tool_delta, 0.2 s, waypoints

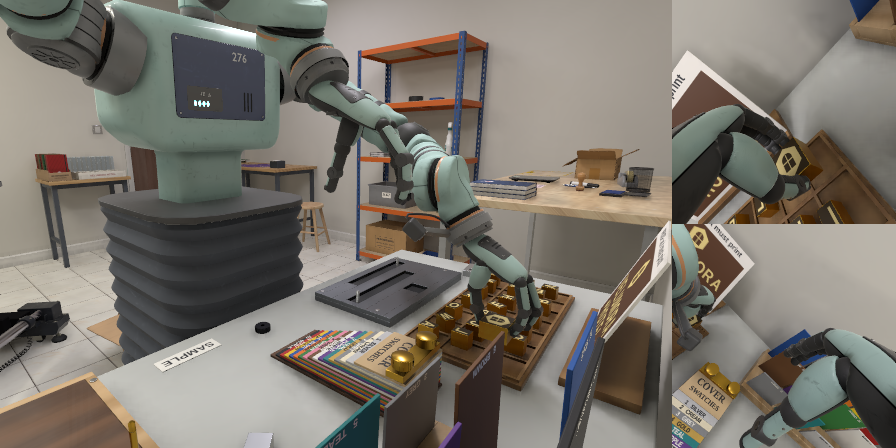R 32 53 413, 0 100 0, 76 0 -65, 81, tips 13 -10 103, 18 89 104, 3 90 105. L 215 240 465, 0 100 0, -76 0 65, 30, tips 13 -18 104, 17 -61 105, 3 -61 105. Base. Camera 303, 0 22 98, 100 0 0

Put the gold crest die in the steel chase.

R501499500500500500500 L479530487497502500485t502477494i500516496m500508498 B500500500
